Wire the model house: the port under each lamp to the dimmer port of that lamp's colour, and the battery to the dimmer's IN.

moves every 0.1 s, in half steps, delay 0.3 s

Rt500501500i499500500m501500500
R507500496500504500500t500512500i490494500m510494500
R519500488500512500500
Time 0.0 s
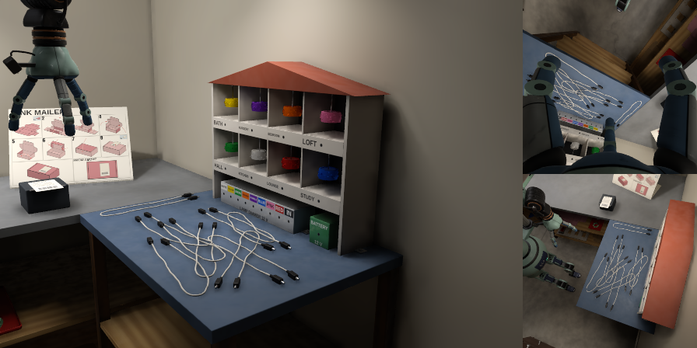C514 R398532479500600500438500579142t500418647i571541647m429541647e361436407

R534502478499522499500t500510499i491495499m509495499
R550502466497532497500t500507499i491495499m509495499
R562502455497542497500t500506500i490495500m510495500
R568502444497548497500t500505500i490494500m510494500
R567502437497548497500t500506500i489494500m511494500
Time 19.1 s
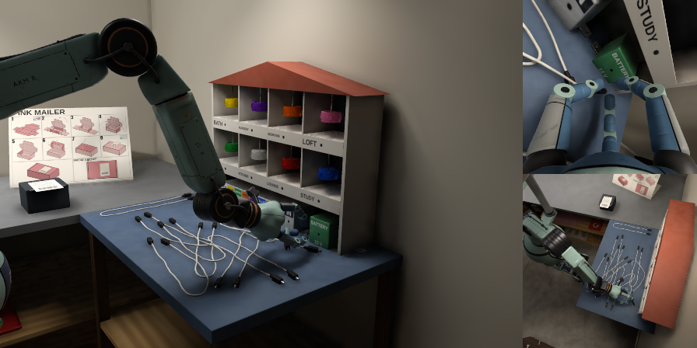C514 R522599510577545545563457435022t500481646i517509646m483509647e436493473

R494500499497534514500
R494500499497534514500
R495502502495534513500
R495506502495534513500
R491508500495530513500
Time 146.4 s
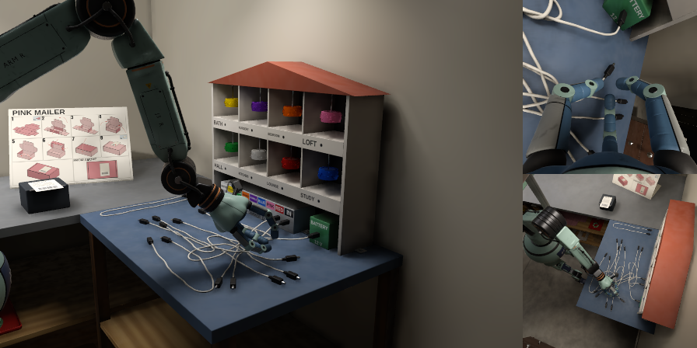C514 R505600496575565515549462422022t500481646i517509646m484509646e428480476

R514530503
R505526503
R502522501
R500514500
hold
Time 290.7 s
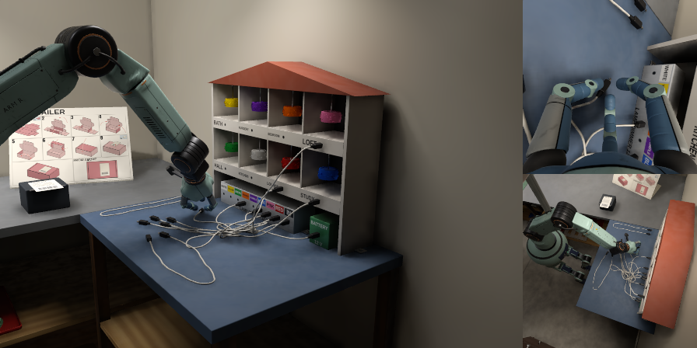C514 R455607578500575566587467537022t500481647i516510646m484510646e409497495

hold
hold
Rt500505500i497498500m503498500
hold
Rt500505500i496497500m504498500
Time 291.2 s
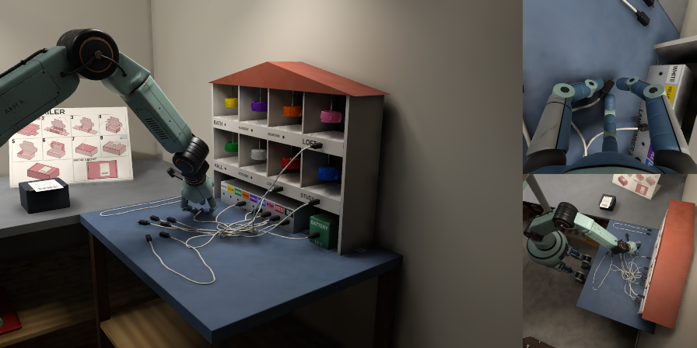C514 R455608578500576565587468538022t500481647i516510646m484510646e409498496

Rt500499499i496497500m499500500
Ri496498500
Ri496498500
Ri496498500
Ri496497500
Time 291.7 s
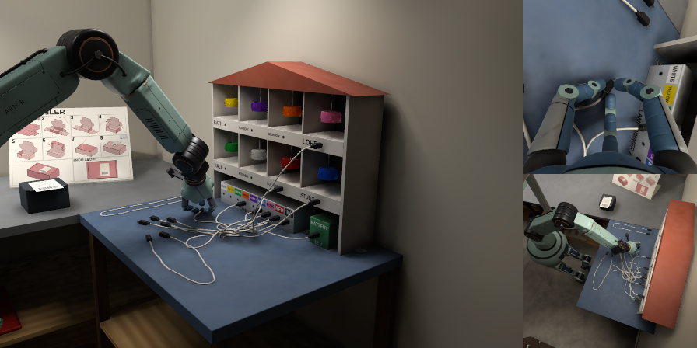C514 R455608578500576565587468538017t500483647i512507646m484510647e409498496

Ri496497500
Ri496497500
Rt500502499i497498498m504497498
Rt500504498i495497496m506496497
Rt500505499i495497496m507496497
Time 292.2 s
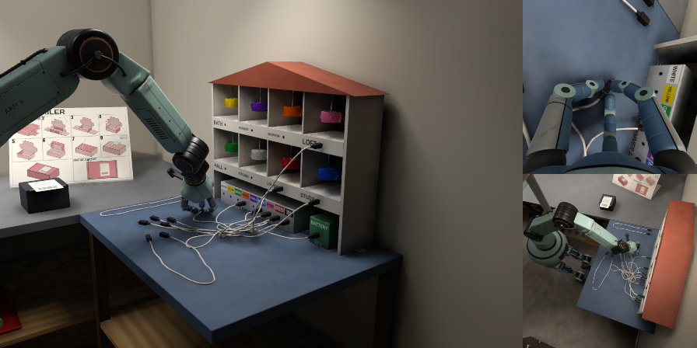C514 R455607578500576565587468538014t500482646i507504647m484510647e409498496

Rt500503499
hold
hold
hold
hold
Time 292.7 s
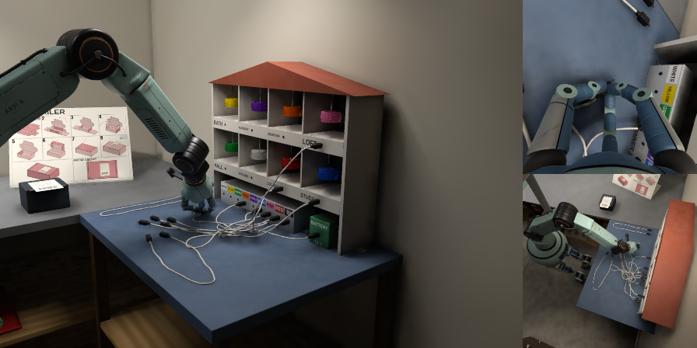C514 R455608578500576565587468538004t500487645i503502644m489507644e409498496

R498502504505498498500
R498506508516496500500
R500510509524494502500
R501512510527494501500
R500512509522496501500
R500508504512498499500t500502499i496498498m504496498
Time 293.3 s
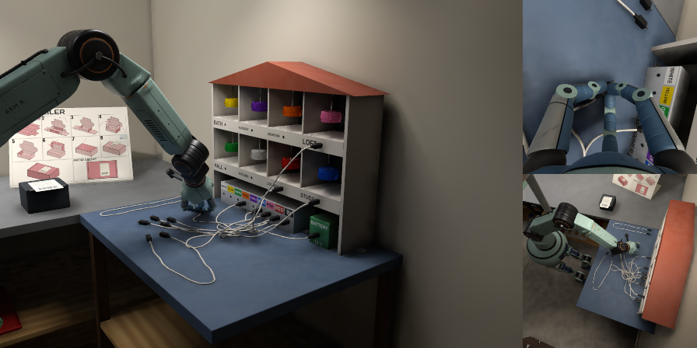C514 R454608579498569572586464536004t500487644i503501644m489507645e411500495

Rt500504498m505494497
Rt500505498i495497497m506494497
Rt500506498i494497496m506493496
Ri493496495m507493495
Rt500506497
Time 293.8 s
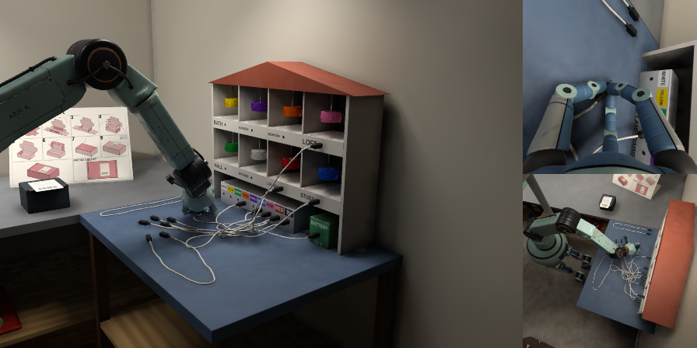C514 R454609581497562579585460534004t500486645i502501644m490508645e414503495

Rt500503499i496498498m503496498
Rt500500499i500500501m500500501
Rt500498500i502502501m498501500
Rt500496500i504502500m496502500
Ri504502500
Rm498501500
Rm501499500
Rm501499500
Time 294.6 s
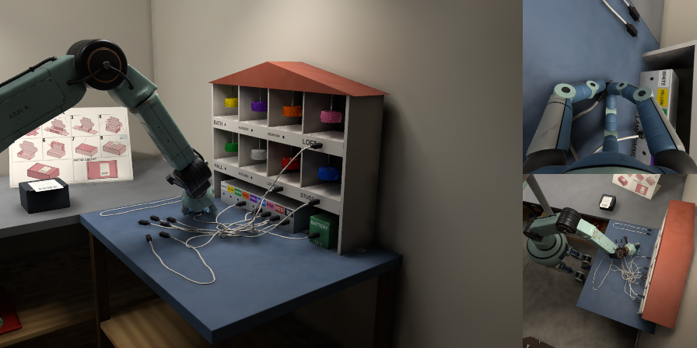C514 R454609581497562579585460534010t500484645i505502644m487510645e414503495

Rt500498501
hold
Rt500497501
hold
hold
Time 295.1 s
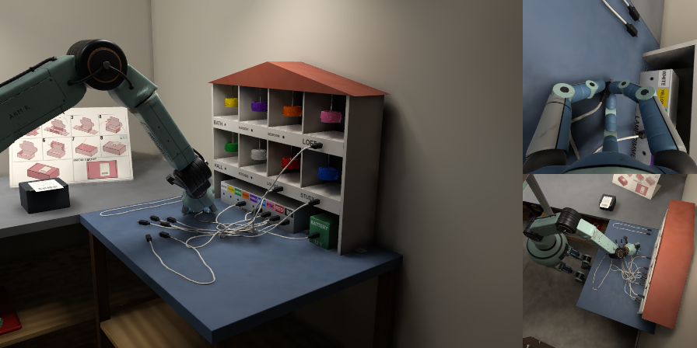C514 R454609581497562579585460534011t500483644i507503644m487510645e414503495

Rt500497501
hold
Rt500497501
hold
hold
Rt500497501
Rt500496501
hold
hold
Rt500497502
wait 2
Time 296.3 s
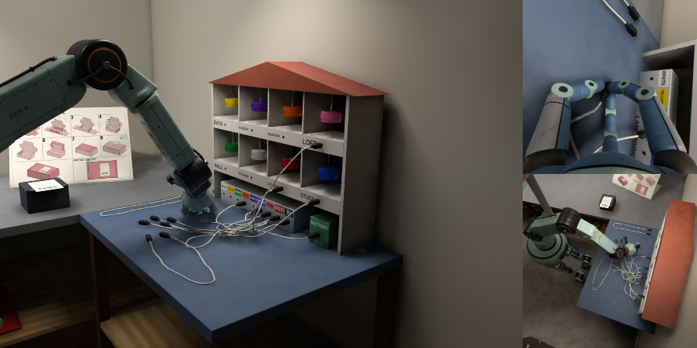C514 R454609581497562579585460534012t500482644i507503644m487509645e414503495

R499502502
Rt500495502i502502500m499501500
R499500502494496499500t500492503i509506502m497501501
R498498499487494500500t500490503i510506502m496501501
R498496499478492499500t500489503i509505502m496501501
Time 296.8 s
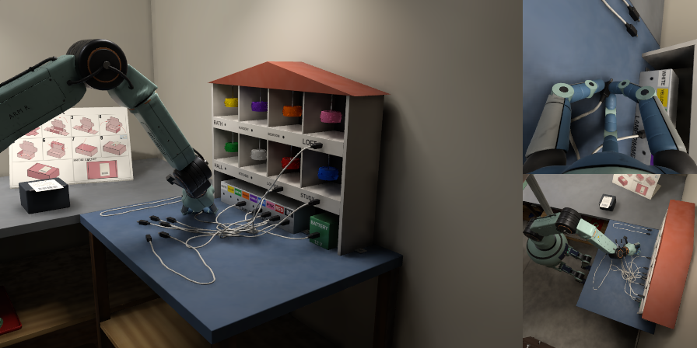C514 R454609581497562578585461534012t500482645i507504644m487510645e414503495

R498494499471492498500t500489503i505503501
R500496500479494498500t500490503m498500501
R502500501489498499500t500492502
Ri501501500
hold
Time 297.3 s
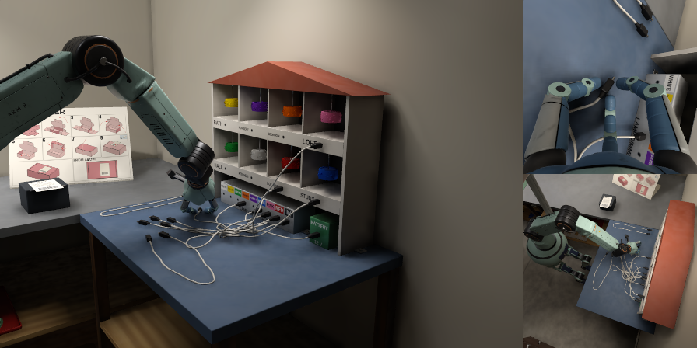C514 R454608580493575566582467546028t500475647i517510646m483511646e411501496

Rt500495502
Rt500496502
hold
Rt500497501
Rt500497501
R498504499503498490500
R494504499505494478500t500498501
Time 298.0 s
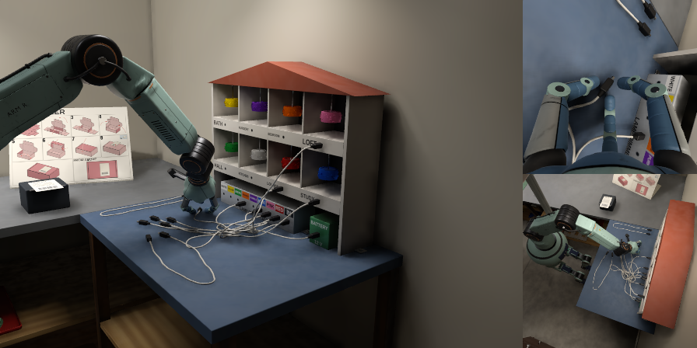C514 R454608580493576565583468546029t500474647i518511646m482511647e411501496

R491504500502492471500
R493506501497492471500
R496508500497496480500t500497501
R500508500498498492500
hold
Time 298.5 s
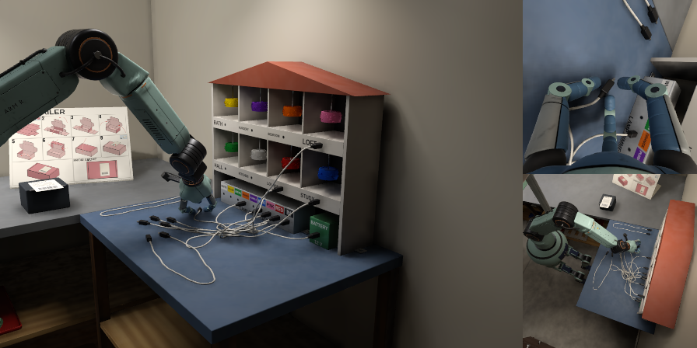C514 R452607580503575566573453550028t500477646i518511646m482511647e408497496

Rt500494502
Rt500493502
hold
Rt500496502i497498500m503498500
Rt500499501i495497500m520489491
Rt500503501m523487486
Rt500525493m522487484
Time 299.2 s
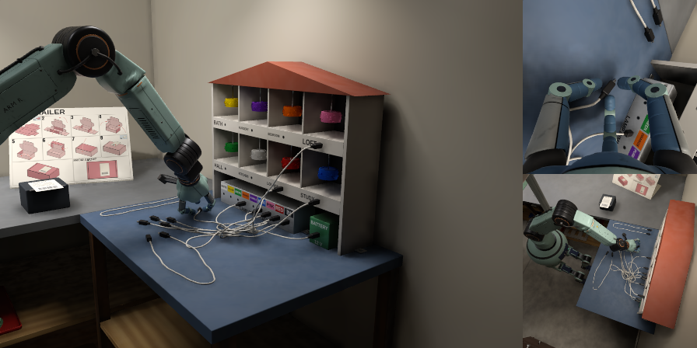C514 R452608580505575566571452551027t500478646i518511646m482510647e407496497

Rt500528488m518486482
Rm514482481
Rm509476480
Rt500518489i495498499m507479478
Ri494492497m502485481
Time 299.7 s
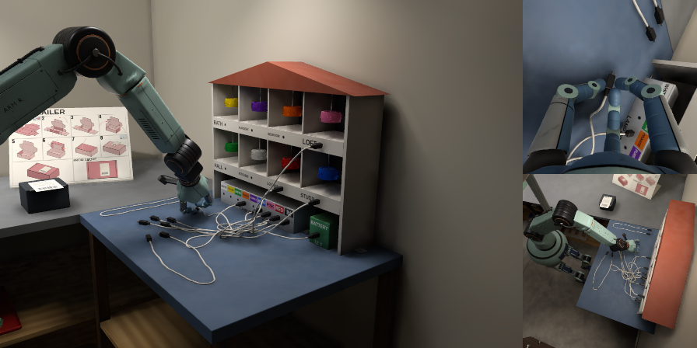C514 R453609580505576565571452551012t500489646i517508648m510505631e407497497

Ri492487496m496489490
Ri489482493m493500506
Ri486479491m494508515
hold
hold
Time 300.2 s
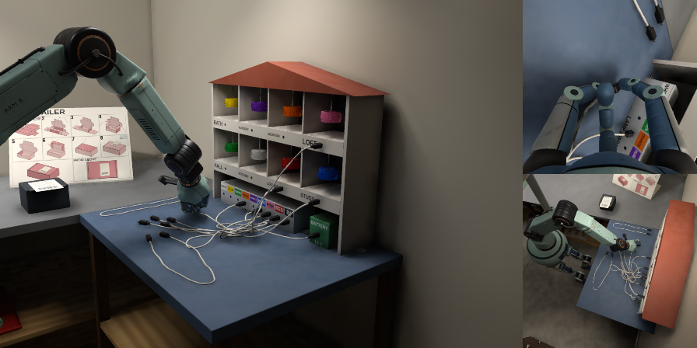C514 R453608580505576565571451551018t500496642i518512649m518481606e407497497

Rt500504497m495507510
hold
hold
hold
hold
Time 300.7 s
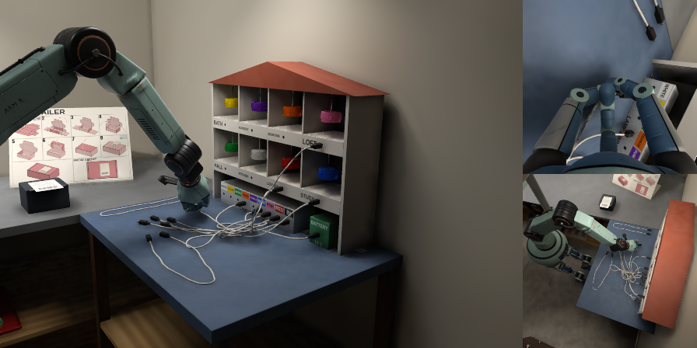C514 R453608580505575565571451551009t500506636i509494643m516488615e407497497

hold
hold
hold
Rt500499502i497504501m491506516
Rt500470512i511512504m457526533
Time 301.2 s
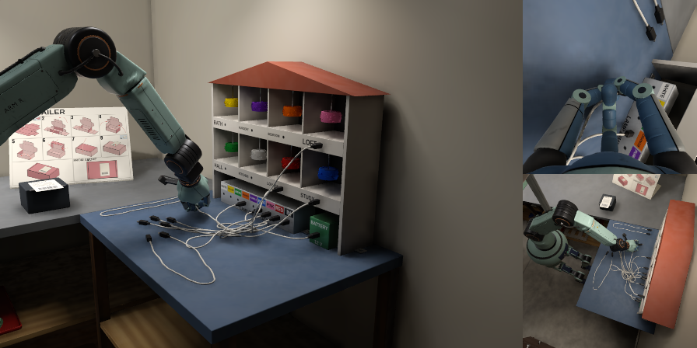C514 R453608580505575565571451551008t500507635i509494643m516490616e407497497

Rt500458512i514514504m446533533
Rt500457508i512512502m441535525
Rt500484500i504509500m467518508
Rt500491500m502498498
Rt500497498m516490496
